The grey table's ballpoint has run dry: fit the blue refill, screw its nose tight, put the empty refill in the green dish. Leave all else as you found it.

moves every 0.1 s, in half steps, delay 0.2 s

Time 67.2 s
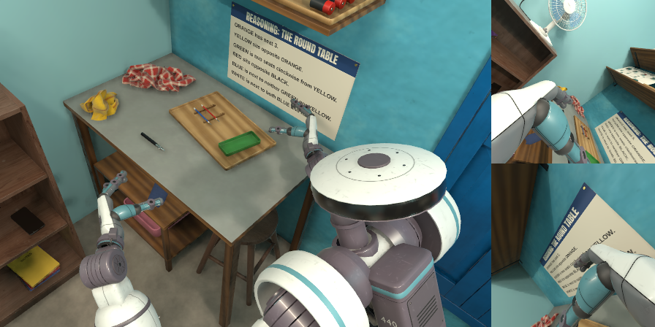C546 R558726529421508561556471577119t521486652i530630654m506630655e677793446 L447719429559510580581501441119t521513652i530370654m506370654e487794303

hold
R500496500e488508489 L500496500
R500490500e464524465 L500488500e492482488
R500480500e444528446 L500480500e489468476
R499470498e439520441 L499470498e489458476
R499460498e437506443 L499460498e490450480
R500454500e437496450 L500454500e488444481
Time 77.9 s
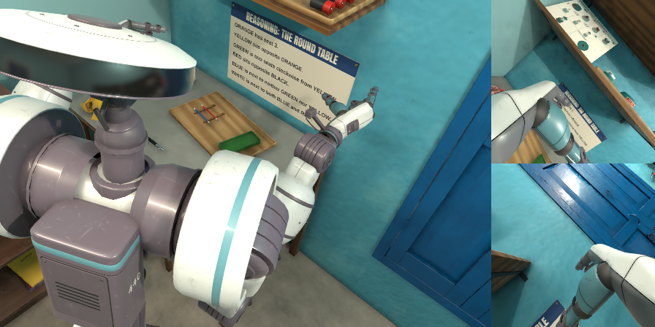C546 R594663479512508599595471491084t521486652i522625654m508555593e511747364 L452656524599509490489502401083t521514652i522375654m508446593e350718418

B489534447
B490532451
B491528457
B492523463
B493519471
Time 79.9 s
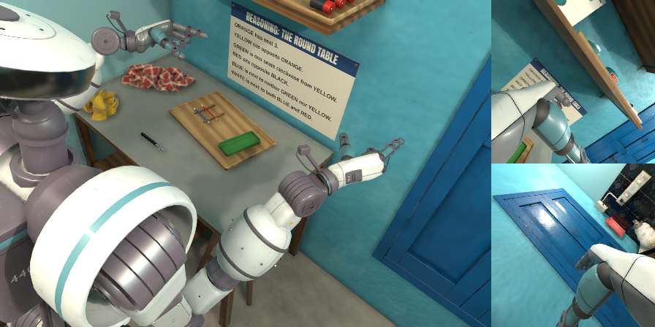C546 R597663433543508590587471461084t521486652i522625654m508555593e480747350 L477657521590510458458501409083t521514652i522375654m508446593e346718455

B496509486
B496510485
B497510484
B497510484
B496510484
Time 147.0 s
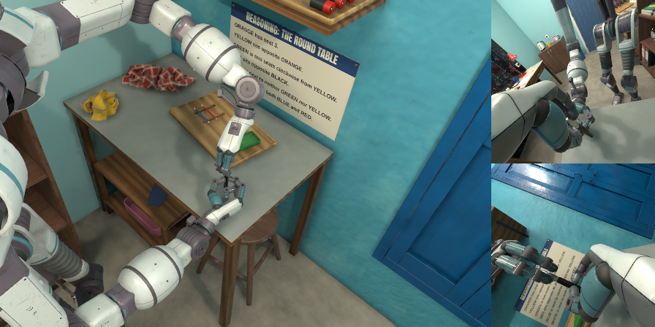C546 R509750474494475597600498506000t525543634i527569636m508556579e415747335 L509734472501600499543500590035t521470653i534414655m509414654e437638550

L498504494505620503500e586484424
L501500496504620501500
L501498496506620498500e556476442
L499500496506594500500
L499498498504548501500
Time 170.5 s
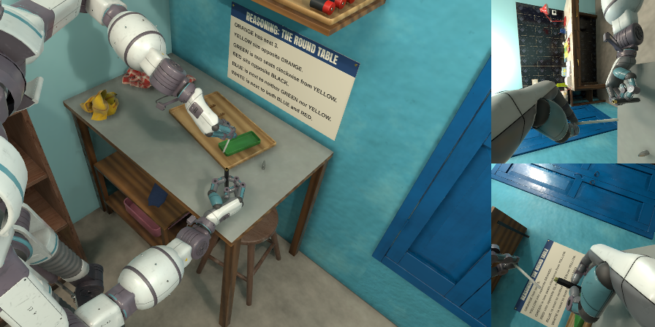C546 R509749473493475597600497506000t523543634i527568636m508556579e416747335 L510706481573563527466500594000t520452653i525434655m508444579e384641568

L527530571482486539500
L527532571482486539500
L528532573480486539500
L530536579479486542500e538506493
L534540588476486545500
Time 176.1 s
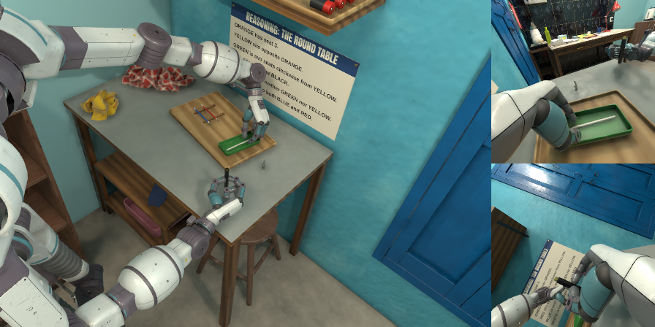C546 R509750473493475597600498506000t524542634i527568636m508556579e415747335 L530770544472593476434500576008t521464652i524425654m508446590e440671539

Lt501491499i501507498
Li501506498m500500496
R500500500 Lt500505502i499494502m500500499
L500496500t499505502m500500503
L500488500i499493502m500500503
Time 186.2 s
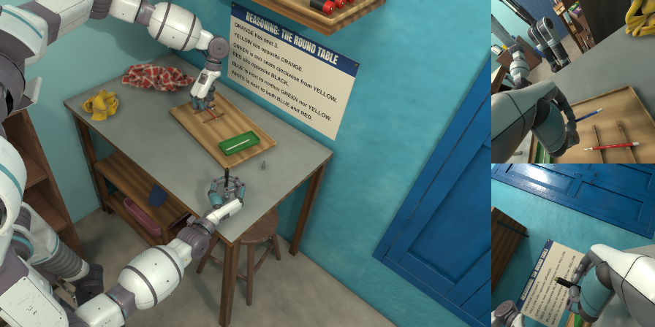C546 R509749474493475597600497506000t524543634i527568636m508556579e416747335 L486750564521597512551479584000t524453633i528434636m509445583e392644567

L513444431489444478500
L513446430491444478500
L515448431493446477500
L516450433495448476500
L514454435500452477500
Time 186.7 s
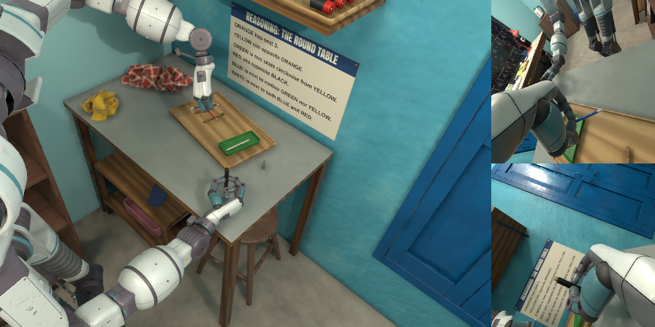C546 R509750474493475597600498506000t524543634i527568636m508556579e416747335 L490735546530594517500482598000t524452633i528434636m509444580e373638569

L512456436501458477500
L514462435501466477500
L513470438504474478500
L513474438506480477500
L516478433507488473500
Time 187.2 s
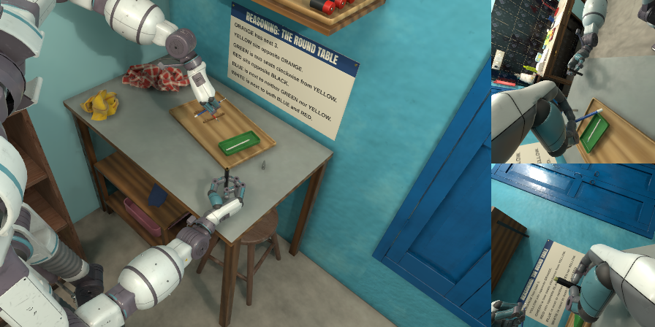C546 R509750473493475597600497506000t524543634i527568636m508556579e416747335 L494723530538587532457486589000t524452633i528434636m509444580e362635569

L516482426510498470500
L515486423512504469500
L514490421513512467500
L516496420514520464500
L516500420514524463500
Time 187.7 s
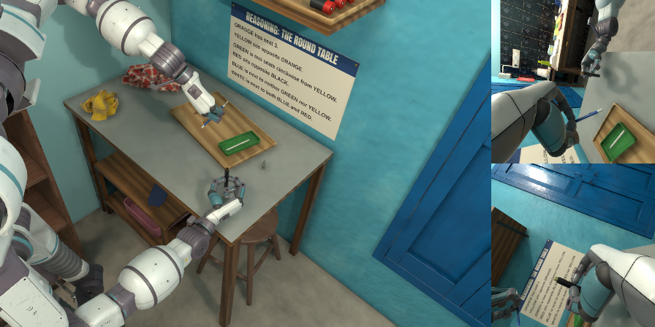C546 R509750474493475597600498506000t524543634i527568636m508556579e415747335 L498717513553574542447491584000t524452633i528434636m509444580e365636569

L516502420511526461500
L517504422511528461500
L515504425510528462500
L516504426508528462500
L516504433506526465500
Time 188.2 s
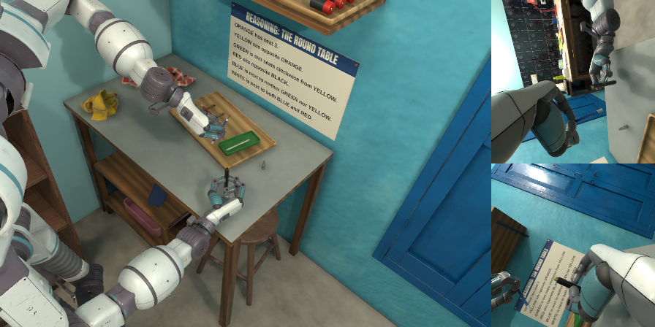C546 R509750474493475597600498506000t524543634i527568636m508556579e415747335 L503715494579550536460496592000t524452633i528434636m509444580e371645568

L515504439503522468500
L514504448502518472500
L510504462502514479500
L507502475502508485500
L503500489500504494500
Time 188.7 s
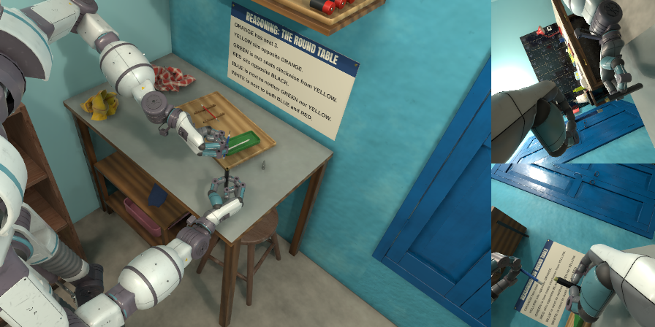C546 R509750474493475597600498506000t524543634i527568636m508556579e416747335 L508714475596521519480501598000t524452633i528434636m509444580e376659565

hold
hold
hold
L501510502494500495500
L501520502490500495500
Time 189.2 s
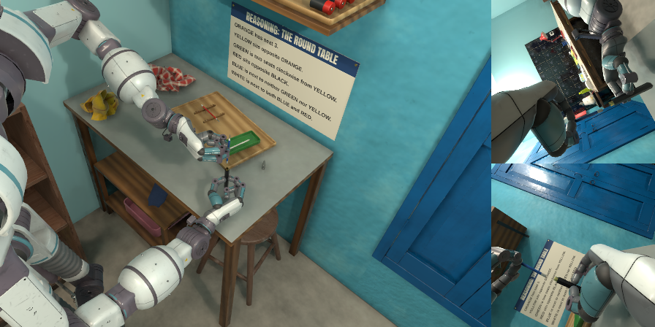C546 R509750474493475597600498506000t524543634i527568636m508556579e415747335 L509714470598513514486501599000t524452633i528434636m509444580e377663564

L498524501490500495500
L498516501492500494500
L498510501
hold
hold
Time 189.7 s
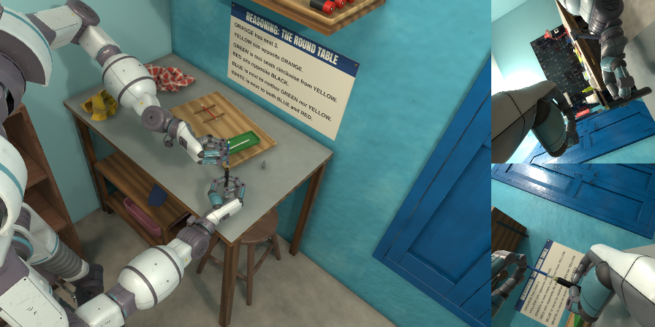C546 R509750474493475597600498506000t524543634i527568636m508556579e415747335 L509718471599510513486509599000t524452633i528434636m509444580e376667563

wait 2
L500502500
L500504500
hold
L500504500
L500504500
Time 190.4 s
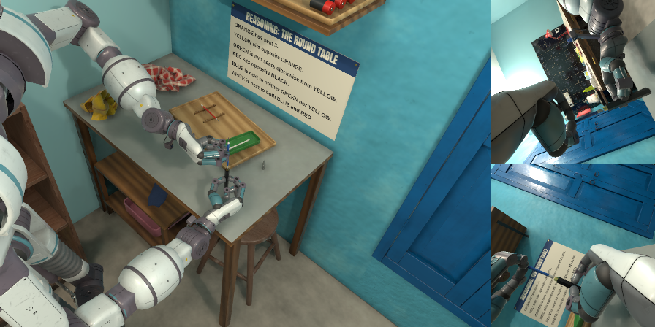C546 R509750474493475597600498506000t524543634i527568636m508556579e415747335 L509719470599509513486509599000t524452633i528434636m509444580e376668563

L500506500
L500506500
L500508500
L500508500
L500506500
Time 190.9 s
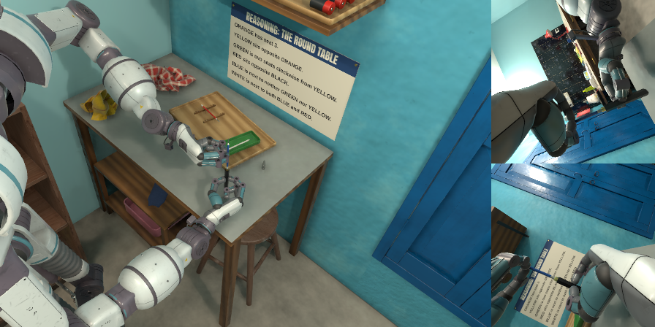C546 R509750474493475597600498506000t524543634i527568636m508556579e415747335 L509720470599510513486509599000t524452633i528434636m509444580e376669563

hold
hold
hold
L500512500e506500500
L500526500
L500534500
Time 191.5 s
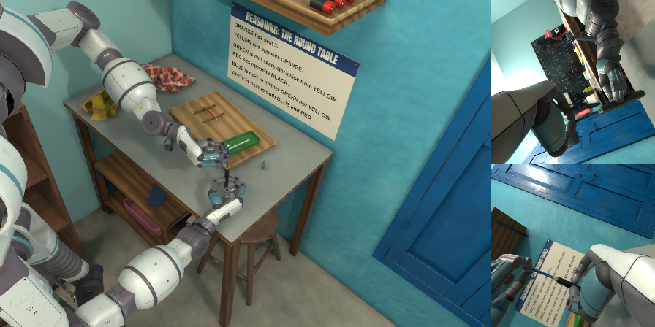C546 R509750474493475597600498506000t524543634i527568636m508556579e415747335 L509722471599509513486509599000t524452633i528434636m509444580e376669563

L500538500
L500538500
L500536500
L500528500
L500522500
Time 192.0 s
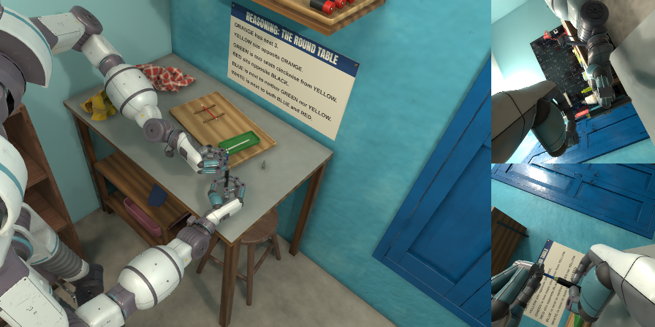C546 R509750474493475597600498506000t524543634i527568636m508556579e415747335 L509730470599509513486509599000t524452633i528434636m509444580e378673561

L501512502
L500504500
L500500500
hold
Lt501494497i501506496m500500499
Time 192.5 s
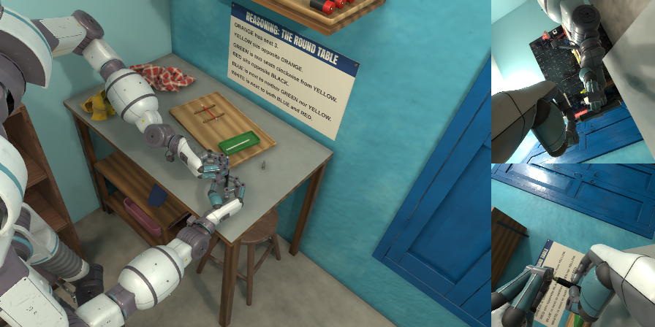C546 R509750474493475597600498506000t524543634i527568636m508556579e415747335 L509735470599509513486509599000t524452633i528434636m509444580e379675560

Lt500498499i500502499
Rt502511495i502489493 Lt500501500i500499500m500500501
Lm500500501
Lt500501500i500499500
Lt500502500i500499500
Lt500504500i499497500
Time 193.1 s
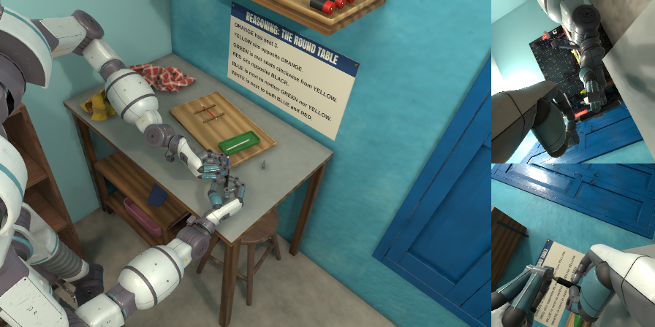C546 R509750474493475597600498506000t524543634i527568636m508556579e415747335 L509735470599509513486509599000t524453633i527433636m509444580e379675560

Lt500507500i499492499m500501505
Lt500509500i499490499m500501509
Lt500510500i498489499m500501509
Li499492500m500500507
Lt500503500m500500504
